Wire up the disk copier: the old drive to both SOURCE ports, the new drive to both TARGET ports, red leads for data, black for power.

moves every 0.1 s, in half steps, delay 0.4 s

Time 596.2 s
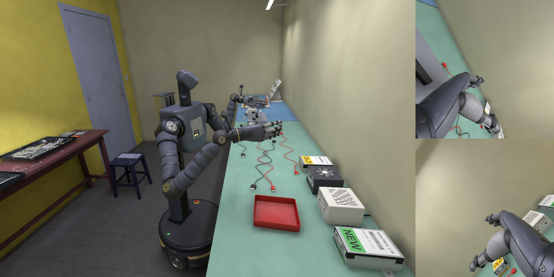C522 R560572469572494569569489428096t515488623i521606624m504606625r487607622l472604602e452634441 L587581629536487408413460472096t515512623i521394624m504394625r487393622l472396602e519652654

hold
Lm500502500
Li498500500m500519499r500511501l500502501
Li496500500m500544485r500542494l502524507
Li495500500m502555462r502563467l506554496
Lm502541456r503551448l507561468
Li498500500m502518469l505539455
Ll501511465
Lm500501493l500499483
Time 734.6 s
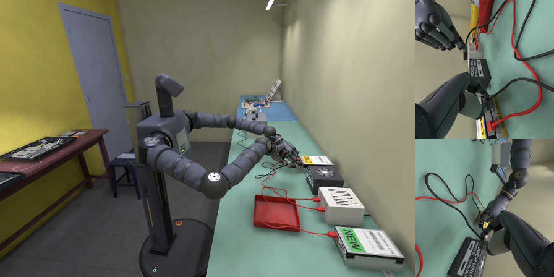C522 R589629475571569488516500599002t513533625i517554626m506546562r490543555l478542551e500603400 L611643503568572488506511599003t515467623i518444624m507455563r490457556l478458551e534608595

L512502503t504469486i503527485
R504504500 L505500502500500500500t503477491i502519490m500501503r500501501l500501501
R504506500 L500500500t501494498i499502498m500501506r500501504l501502506
R511516500503502501500 Lt501506501i498489502m499501510r500502505l501502505
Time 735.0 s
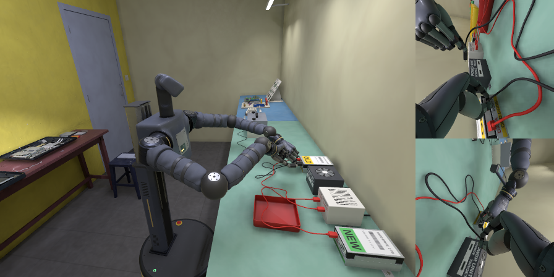C522 R589629475571569488516500599002t513533625i517554626m506546562r490543555l478542551e500603400 L611643503569572488506511599003t515467623i518444624m507455563r490457556l478458551e534608595

R520530500506506499500 L500498500t502509501i498487502r500502508l500501504
R528540499508508499500 L499498498t501510501i497486502
R533546497510508498500 L497498499t500506500i499494500m500500502r500501504l500500502
R534546499510508498500 L494494501t500501500i500499500
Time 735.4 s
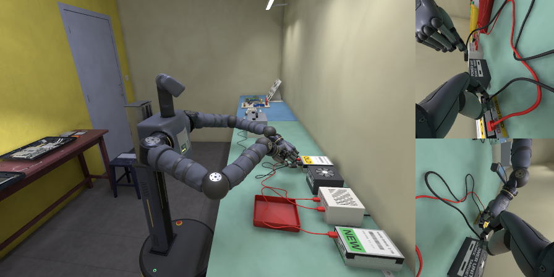C522 R590630475571570488517500599002t513533625i517554626m506546562r490543555l478542551e500604400 L611644503568572488506511599003t514467623i517443624m507456567r490458559l479460554e533608595

R532540499508506499500 L492486501t500499500i500501500m500500501
R529524496504504500500 L488474503l500500502
R524512496 L486464504
R514504498 L482460503i500501500
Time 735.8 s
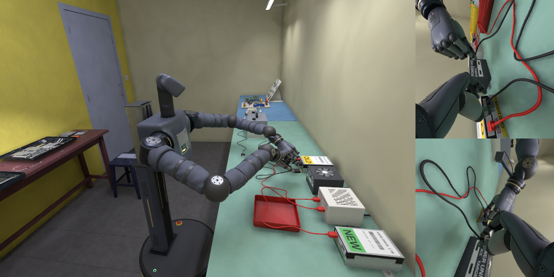C522 R597639475571570489522493597002t513533625i517554626m506546562r490543555l478542551e501611404 L611643503569572488506511599018t515476624i515430625m506457573r490460566l478461557e533607596

L477460503
R500498500 L473458503l501500500
L471458504
L476466506
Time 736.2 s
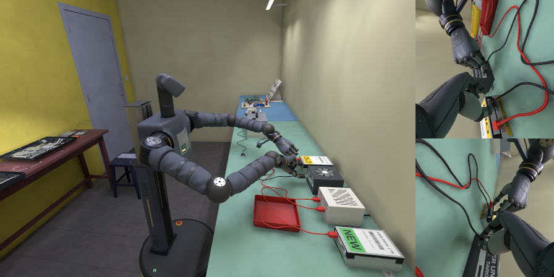C522 R602644475570570489525491596002t513533625i517554626m506546562r490543555l478542551e502612407 L609638504569572488506511599017t515475624i515430626m506457574r490460566l478461559e533606597

L484478503
L492488501
hold
hold
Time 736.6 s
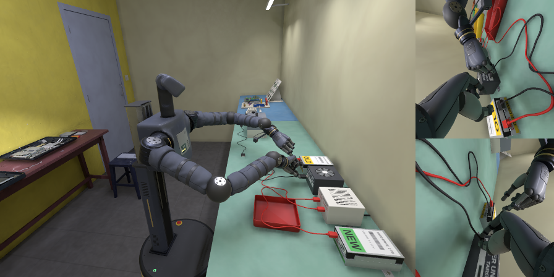C522 R603644474570570489524491596002t513533625i517554626m506546562r490543555l478542551e503612407 L603628505569572488506511599017t515475624i515431626m506457574r490460566l479461559e531602601

hold
R500500500501500497500
R501500502500500496500
R503500501
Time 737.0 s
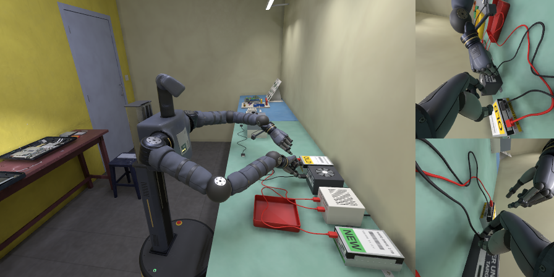C522 R603644474570570489524491596002t513533625i517554626m506546562r490543555l478542551e503612407 L601626505569572488506511599017t515475624i515431626m506457574r490460566l479461559e531601602

hold
R504500498
R506500498
R507500495500498500500
R507500495t504524491i504478490r500500501
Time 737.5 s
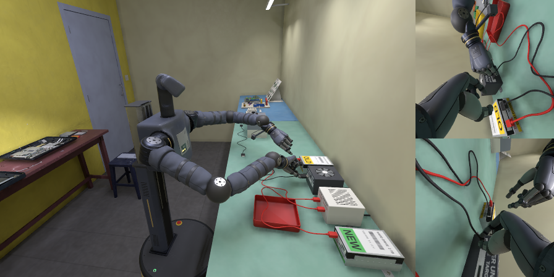C522 R603644475572569489524490596002t513533625i517554626m506546562r490543555l478542551e502613407 L601626505569572488506511599017t515475624i515431626m506457574r490460566l479461559e531601602

R508500494499498498500t504528489i504475488
R509500496t504531486i505471485
R508500494500498500500t504534484i506468482
Rt504537482i506465480
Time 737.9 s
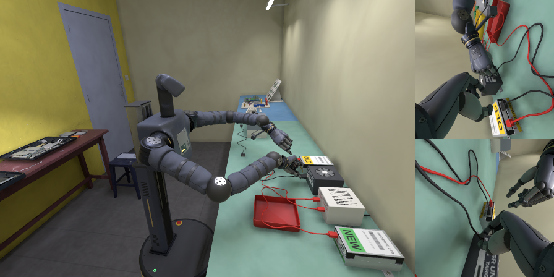C522 R604644474572569490523490597002t514533625i517554626m506546562r490543555l478542551e503612407 L601626505569572488506511599017t515475624i515431626m506457574r490460566l479461559e531601602

Rt505539481i507464478
hold
hold
R510502493
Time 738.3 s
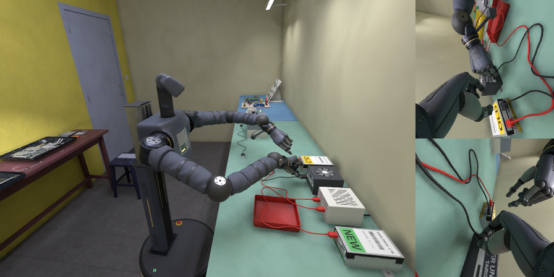C522 R604644474572569491522490597002t515533625i517554626m506546562r490543556l478542551e503612408 L601626505569572488506511599017t515475624i515431626m506457574r490460566l479461559e531601602

R514502492
R516502491
R519502490499502498500
R523502488
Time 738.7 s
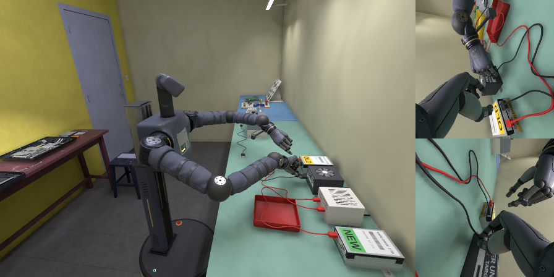C522 R604644474572569491522490597002t515533625i517554626m506546562r490543556l478542551e503612408 L601626505569572488506511599017t515475624i515431626m506457574r490460566l479461559e531601602

R524502485
R525502483
R525502483 L506504498
hold
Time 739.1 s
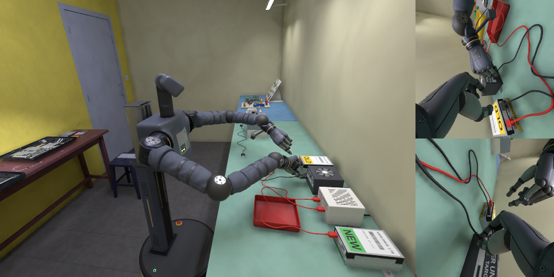C522 R605644474572569491522490597002t516533625i517554626m506546562r490543556l478542551e503612408 L600626505569572488506511599017t515475624i515431626m506457574r490460566l479461559e531601602

hold
hold
R515504489 L502500504501498502500
R509502492t502538481i507465479m500499500 L497496508
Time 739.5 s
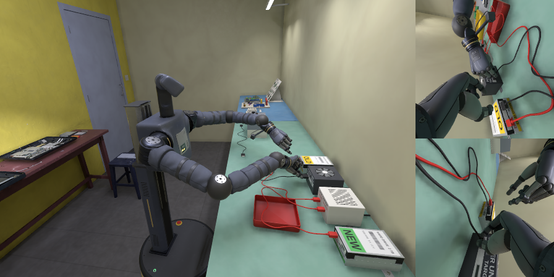C522 R606643474572569491521490597002t517533625i517554626m506546562r490543556l478542551e504612409 L600626505569572488506511599017t515475624i515431626m506457574r490460566l479461559e531601602

R503500497500500500500t501529488i504475487m500499503r500499502l501499501 L495490513502498504500
R500500500t499509496i501497496r500496504l501499503 L490486517502496504500
R498500501t498494499i498513499m500497508r500498508l501498507 L485484521502494504500
Rt498491499i498515499m500498506r500499507l500499505 L480482526502496504500
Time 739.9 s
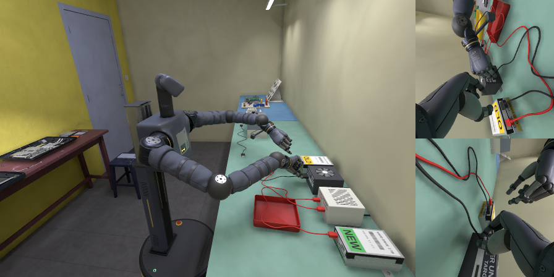C522 R606643474572569491522490597002t517533625i517554626m506546562r490543556l478542551e504612409 L600625506568572489505511599017t515475624i515431626m506457574r490460566l479461559e531601602

R498498501t498490499i498516500m500500504r500500505 L478480531502496506500
R496498502t498493500i499506501m500500502l500500502 L477478534502494506500
R494494501t500499500m500500502e499490492 L475478532502494504500e479480526
R491486499m500500502r500500501 L475478532502496504500
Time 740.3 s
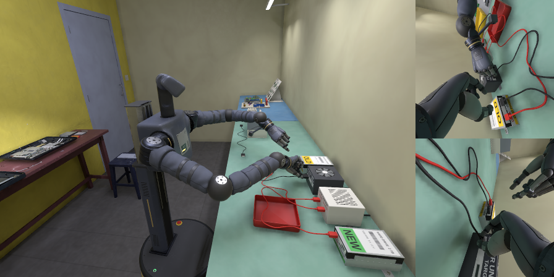C522 R606643474572569491521490597008t516530624i516563625m506542570r490540563l479540556e504612408 L597622511567574492502509600017t515475624i515431626m506457574r490460566l479461559e528599606

R489472500i500498500m500500502l500500501 L475480534502496506500
R485466500t500504500i500495499m500501502l501500501 L475480534502496506500
R470464480502506504500i500494500 L475482534502496504500
R452466458501512506500t500504500i500494500 L475480534502496504500
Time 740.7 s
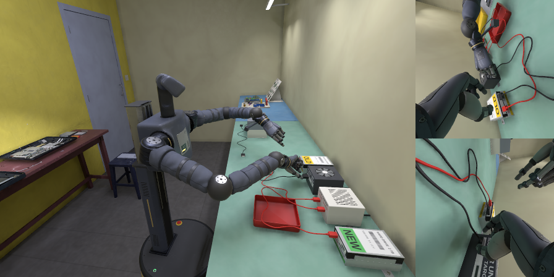C522 R605642474572569491521490597018t515524624i515570626m506543572r490540565l478539558e504611408 L592618517565576495498508600017t515475624i515431626m506457574r490460566l479461559e525596611

R438464442501514508500t500503500i501495500 L475480532502494504500
R429462435499514509500t500503500i501494500 L475480532502494504500
R425462432499514509500t500503500i501495500 L475480534502496504500
R427462431501514508500t499503500i500495500 L475480534502496504500
